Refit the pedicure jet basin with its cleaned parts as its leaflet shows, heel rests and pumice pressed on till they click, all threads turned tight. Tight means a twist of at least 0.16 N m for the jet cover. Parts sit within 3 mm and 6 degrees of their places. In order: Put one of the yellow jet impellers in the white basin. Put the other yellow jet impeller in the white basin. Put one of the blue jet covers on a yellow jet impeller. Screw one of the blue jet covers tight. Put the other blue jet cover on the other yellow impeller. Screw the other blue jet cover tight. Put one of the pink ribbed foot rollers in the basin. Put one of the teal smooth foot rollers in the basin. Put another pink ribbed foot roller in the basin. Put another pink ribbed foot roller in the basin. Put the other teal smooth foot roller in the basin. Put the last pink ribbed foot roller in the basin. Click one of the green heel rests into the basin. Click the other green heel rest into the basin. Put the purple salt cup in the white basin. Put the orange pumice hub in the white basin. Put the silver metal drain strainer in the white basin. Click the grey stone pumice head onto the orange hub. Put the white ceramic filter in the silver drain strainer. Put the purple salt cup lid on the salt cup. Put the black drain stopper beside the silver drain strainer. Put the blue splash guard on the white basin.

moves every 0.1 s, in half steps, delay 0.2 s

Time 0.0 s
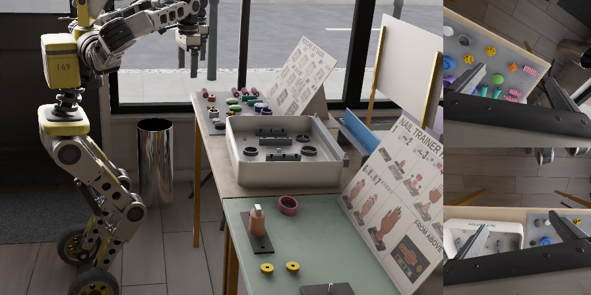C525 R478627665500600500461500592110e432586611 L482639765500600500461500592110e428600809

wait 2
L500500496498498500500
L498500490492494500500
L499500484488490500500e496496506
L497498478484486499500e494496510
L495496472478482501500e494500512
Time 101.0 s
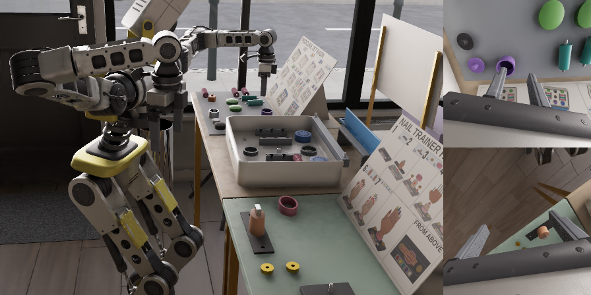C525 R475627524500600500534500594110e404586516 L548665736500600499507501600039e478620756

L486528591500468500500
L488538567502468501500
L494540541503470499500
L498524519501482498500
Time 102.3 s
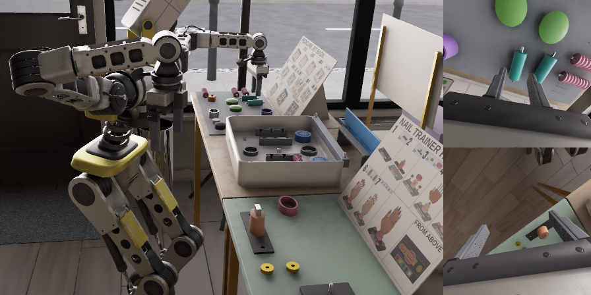C525 R474627524500600500534500594110e404586516 L544680761500600500471500596039e472620756

hold
L500502500
L500500500
L500500500500500500478
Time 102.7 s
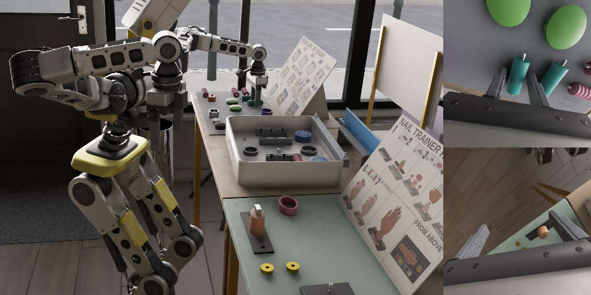C525 R475627524500600500534500594110e404586516 L544687761500600500471500596039e473620756

hold
hold
hold
hold
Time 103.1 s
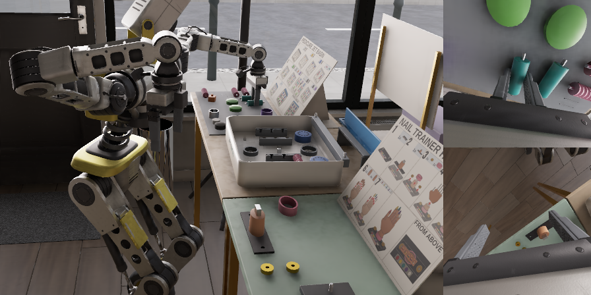C525 R475627524500600500534500594110e404586516 L544687761500600500471500596025e473620756

hold
L500474496500504500500
L501446487500510500500
L504428469500520500500e495504502
L505424447500528500500e504506500
L507434424500532500500e516506499
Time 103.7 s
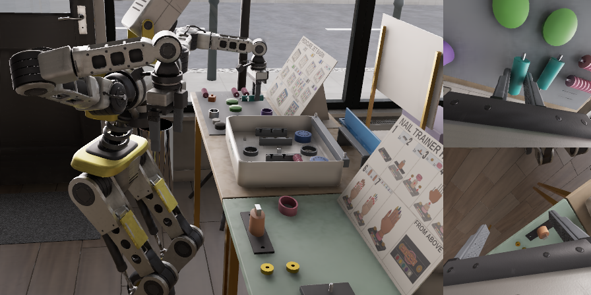C525 R475627524500600500534500594110e404586516 L544677757500600500479500598025e472620756

L509452405500532500500e525502498
L509468396499532502500
L509480391499532502500
L509490390500532500500
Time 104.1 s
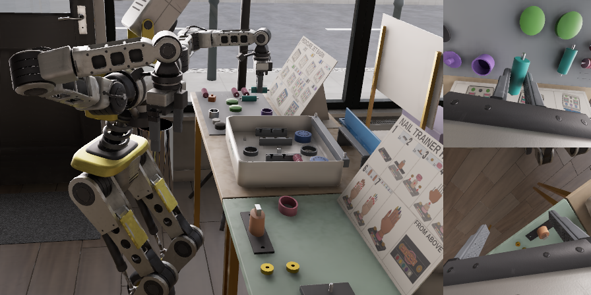C525 R475627524500600500534500594110e404586516 L546665738500600500504500600025e477620756

L509494390498532499500
L510496390497530501500
L511496391499530502500
L511498391500532500500
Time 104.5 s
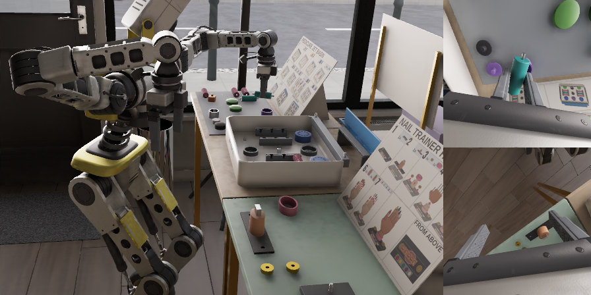C525 R475627524500600500534500594110e404586516 L548664713500600500527500596025e489620753

L510498390498532499500
L509496390498532499500
L509496390500532500500
Re502500501 L510496390500532500500e577492439
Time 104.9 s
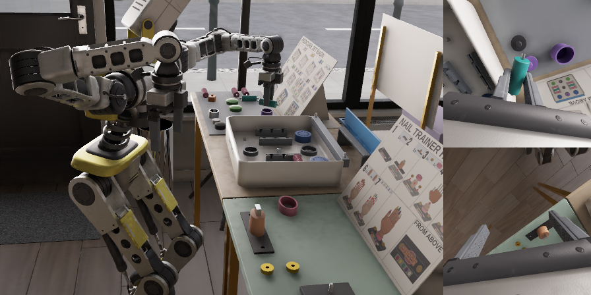C525 R475627524500600500534500594110e404586516 L551663689500600500550500587025e507619745

L510496392498532499500
L510496392498530499500
L509498390500530500500
L509496390500532500500
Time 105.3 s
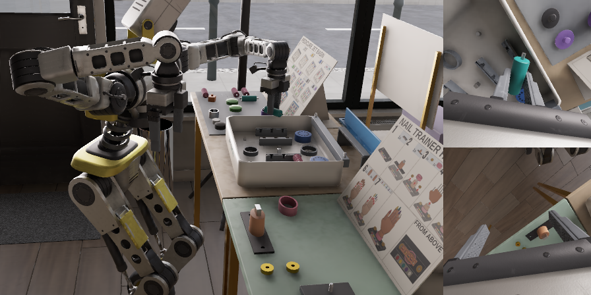C525 R475627524500600500534500594110e404586516 L553662665500600500569500572025e524618730

L510496390498532499500
L511498391498532499500e543488403
L510502392498532499500
L509508391500532500500
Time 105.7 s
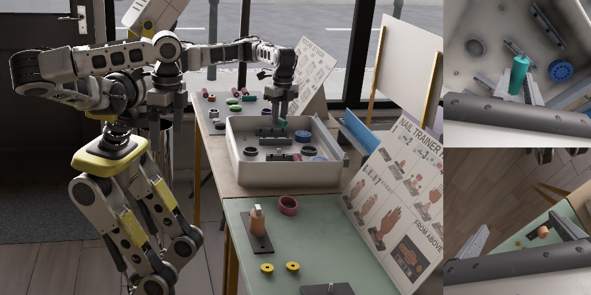C525 R475627524500600500534500594110e404586516 L556662640500600500585500553025e536617709

L510516394500532500500
L509532400498532499500
L509548414498530499500
L506558443498530499500
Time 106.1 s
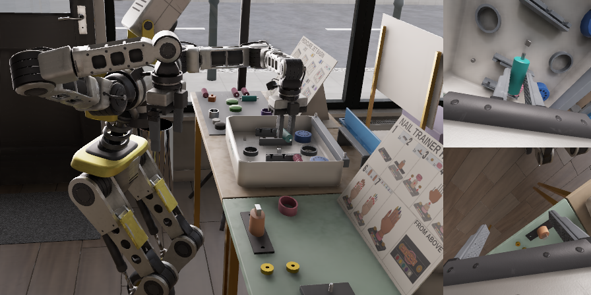C525 R475627524500600500534500594110e404586516 L558665617499600500595500530025e541618686

L504554473498530499500
L502534492499518497500
hold
L502500501500500500500
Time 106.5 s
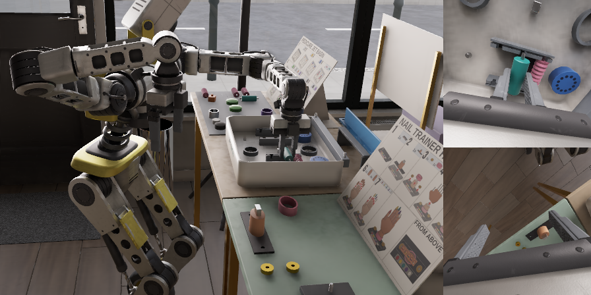C525 R475627524500600500534500594110e404586516 L558676608500600500599500511025e541623678

hold
hold
L499504502
L499510502
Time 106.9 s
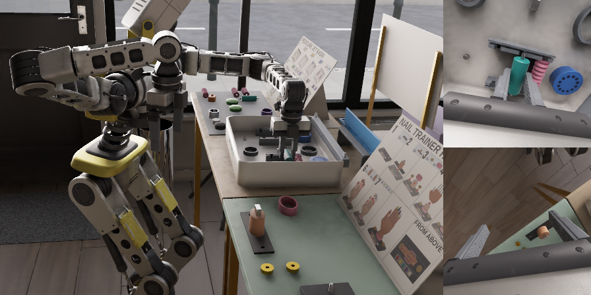C525 R475627524500600500534500594110e404586516 L559676608500600500599500511025e541623678

L500520500
L500526500e499506502
L498518499
L500506500
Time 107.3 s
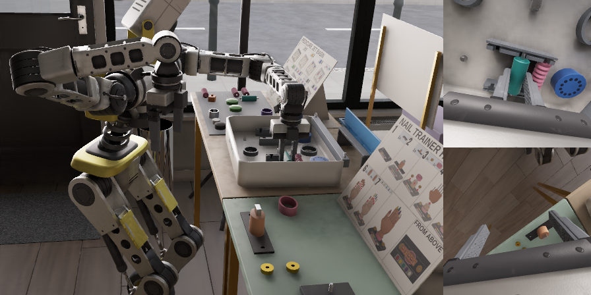C525 R475627524500600500534500594110e404586516 L558680609500600500599500511025e541625679

hold
hold
L500500500500500500510
L500500500500500500505
hold
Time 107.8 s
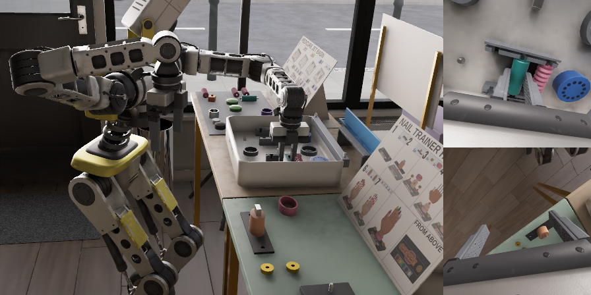C525 R475627524500600500534500594110e404586516 L558681609500600500599500511034e541625679

hold
hold
hold
L498476508
L497452521500502500500
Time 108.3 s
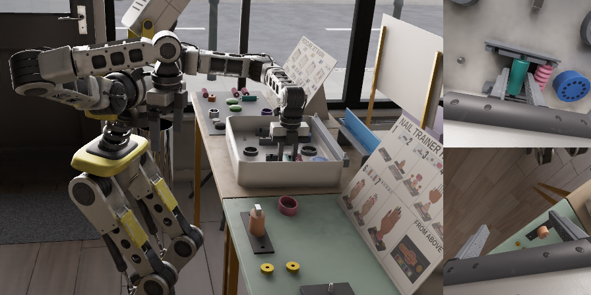C525 R475627524500600500534500594110e404586516 L558681609500600500599500511030e541625679

L496440547500504500500
L495442573500504500500
L493454591500506500500
L491466600500506500508e484482596
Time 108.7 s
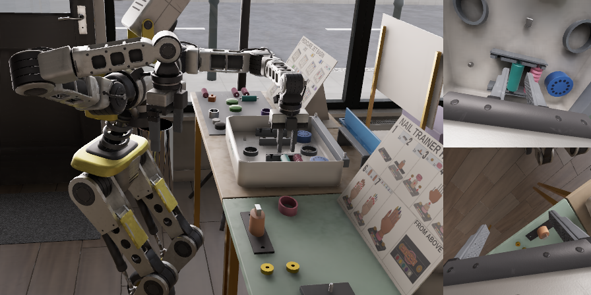C525 R475627524500600500534500594110e404586516 L558669618500600500600500509030e541620689

L490474606501506503500
L491480609502506501500
L491486609502506501500
L490488608500506500500
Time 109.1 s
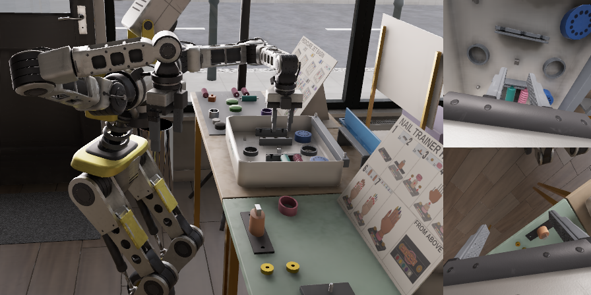C525 R475627524500600500534500594110e404586516 L555663641501600500600499504038e535618710

L490490608501506503500
L491490609501506503500
L492492607502506501500
L490496601
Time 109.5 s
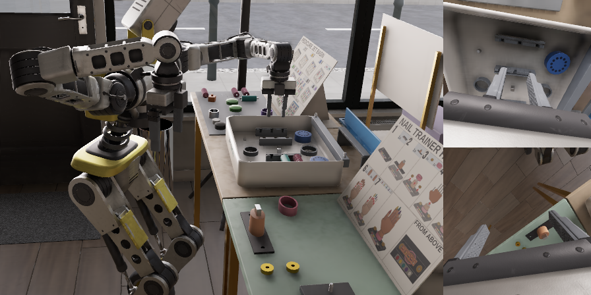C525 R475627524500600500534500594110e404586516 L553660665500600499600500500038e524618730

L492502583500504500500
L494508559500506500500
L499506530
L500502509
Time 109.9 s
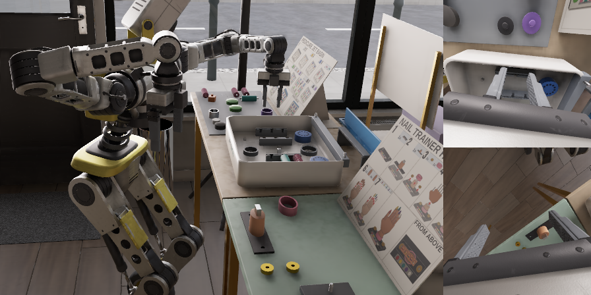C525 R475627524500600500534500594110e404586516 L551660683500600499600500496038e511619742

hold
hold
B500500501
B500500509
B500500524
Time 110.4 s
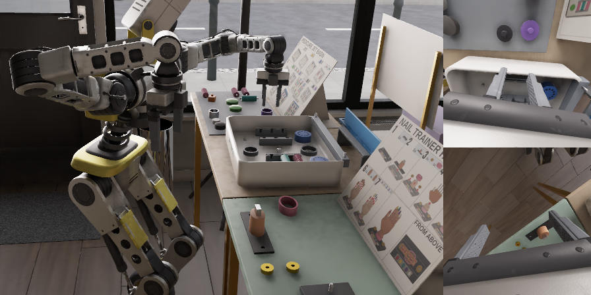C525 R475627524500600500534500594110e405586516 L551661685500600500600500496038e510619743

L499500502 B500500541
R502500501 B500500555
R502500501 L499500502 B500500563
R502500501 B500500565
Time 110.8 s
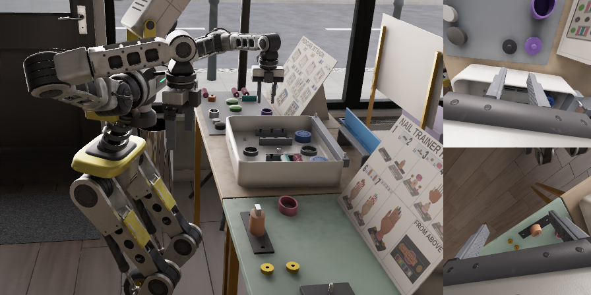C525 R487627530500600500523500597110e418586513 L545661698500600500600500507038e497619750

B500500561
B500500553
L500500500 B500500541
R499500499 B500500525
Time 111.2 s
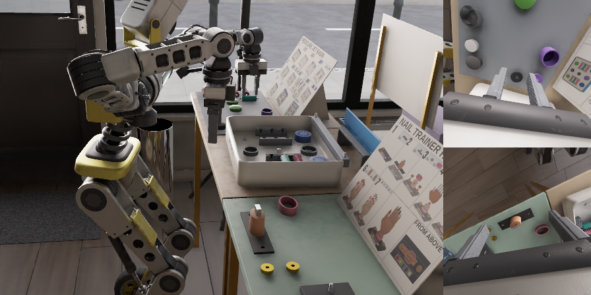C525 R506627541500600500504500600110e441586512 L531661717500600500597500526038e474619760

L501500499 B500500509
R499500499
L501500499
hold
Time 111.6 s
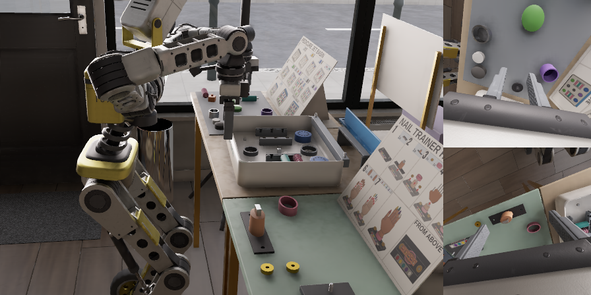C525 R510627544500600500500500600110e447586512 L527661721500600500595500530038e469619761

hold
L489504520500502500500
L477508542500504500500
L466512562500504500500
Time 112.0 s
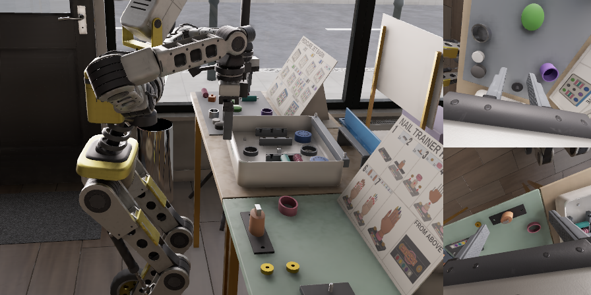C525 R510627544500600500500500600110e446586512 L526661723500600500596500529038e467620762

L459516575500506500500
L455518585500506500500
L454518586500504500500
L452518588500504500500
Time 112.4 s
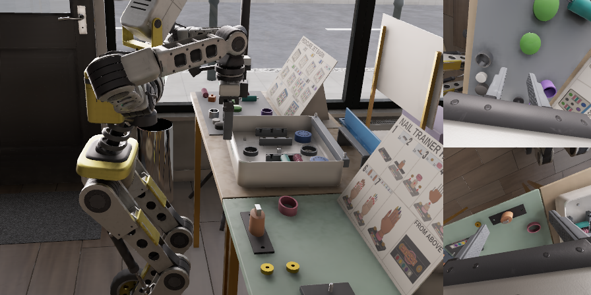C525 R510627544500600500500500600110e447586512 L518664738500600500597500525038e451620764

L452518588501506501500
L454518586
L454520586500504500500e446500492
L452518588500506500500e450504490
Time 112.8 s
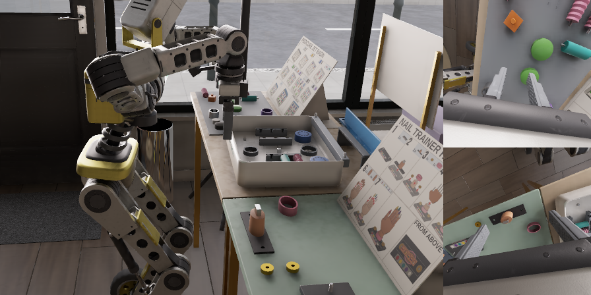C525 R510627544500600500500500600110e447586512 L507668758500600500598500522038e436618763

L454518586501506499500e459502490
L455518585501504499500
L459516581501504501500
L465514567501506501500
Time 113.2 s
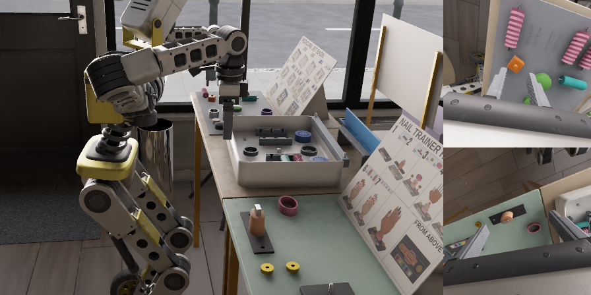C525 R510627544500600500500500600110e446586512 L497673777501600500598500518038e426619761

L473510550
L485504527500502500500
hold
hold
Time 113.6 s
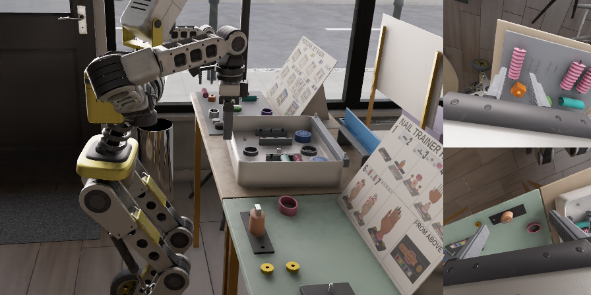C525 R510627544500600500500500600110e447586512 L491675788500600500599500515038e424618760

hold
hold
hold
L499536499
L499568499
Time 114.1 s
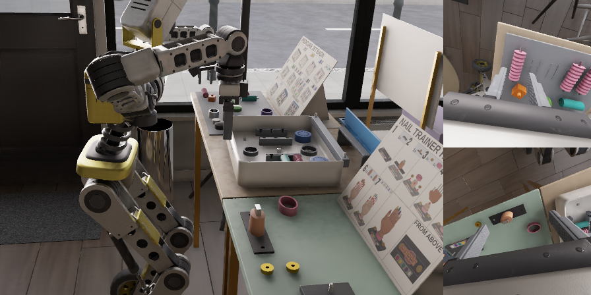C525 R510627544500600500500500600110e447586512 L491675788500600500599500515038e424618760

L500560500
L500534500
L500514500
L500504500
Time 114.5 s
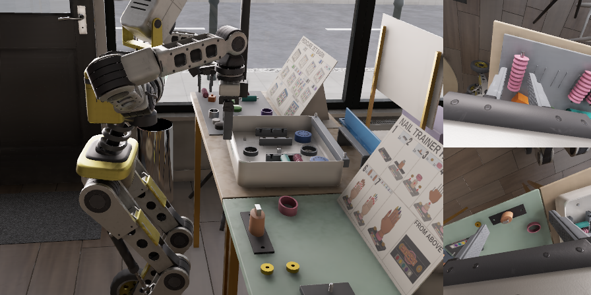C525 R510627544500600500500500600110e447586512 L491686788500600500599500515038e425618761

hold
L500500500500500500479
hold
hold
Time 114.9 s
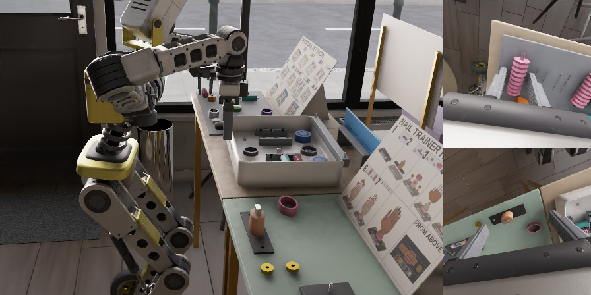C525 R510627544500600500500500600110e446586512 L490687788500600500599500515035e425618761

hold
hold
L500500500500500500490
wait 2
L501474496e493508499
L504444490
L508424475
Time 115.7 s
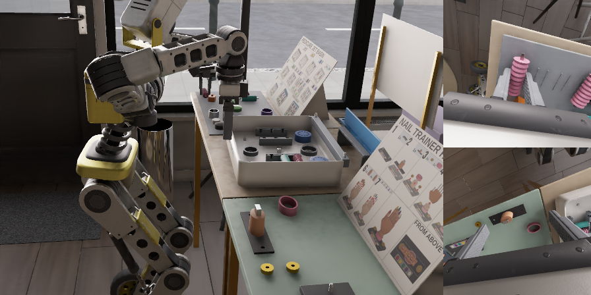C525 R510627544500600500500500600110e447586512 L491685787500600500599500515025e425619760

L513418456500502500500
L521426433
L527442414
L531462401
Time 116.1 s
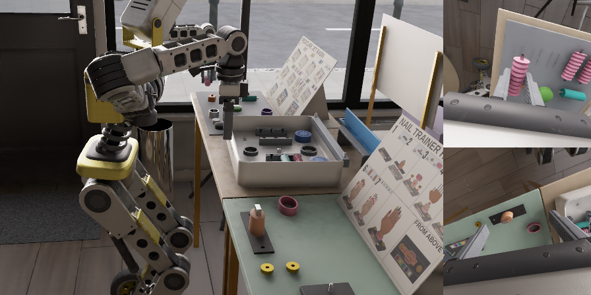C525 R510627544500600500500500600110e447586512 L494668778500600500599499514025e424618760

L534476398e530508510
L534488395499502501500
L534496392
L534500392
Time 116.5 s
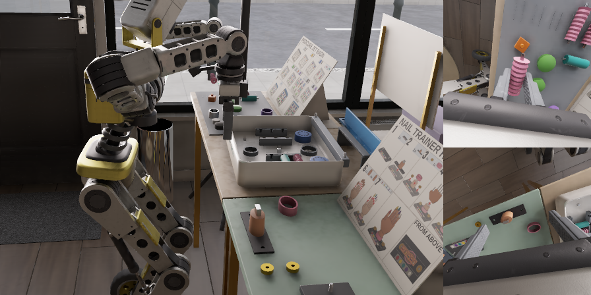C525 R510627544500600500500500600110e446586512 L501662756500600500599500514025e430619762

L534500392
L534500392
L535500394
L534500395499502499500
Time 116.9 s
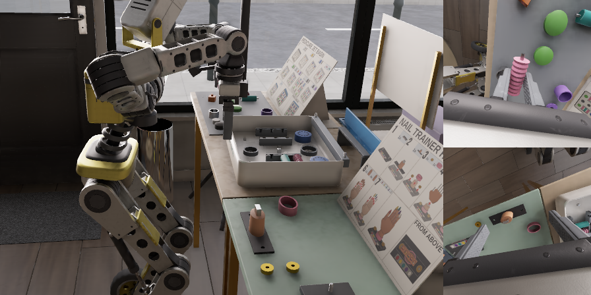C525 R510627544500600500500500600110e447586512 L508662732500600500599500513025e445619764

L532498394
Re500500500 L532498394e612500476
L534500392
L535498394
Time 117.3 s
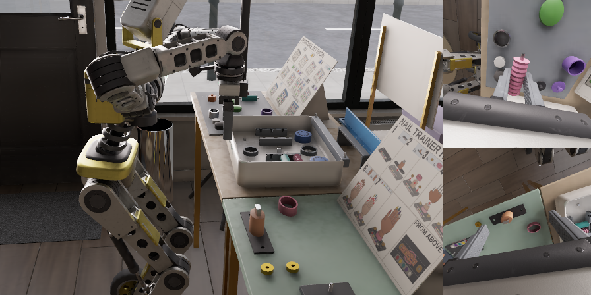C525 R510627544500600500500500600110e446586512 L516661709500600500599500512025e469620761

L534500395
L532500394500502500500
L532500394e595494425
L535498394e585492421
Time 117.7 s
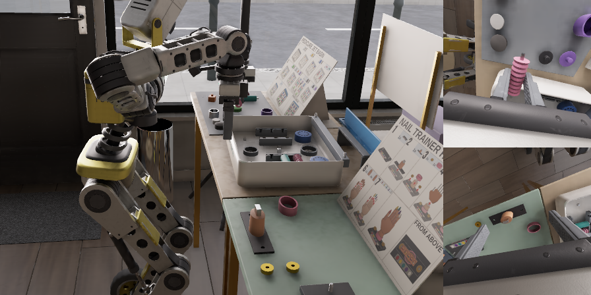C525 R510627544500600500500500600110e446586513 L524661685500600501599500512025e494620749

L535498394e575492416
L532498394
L532498394499502499500
L534498395
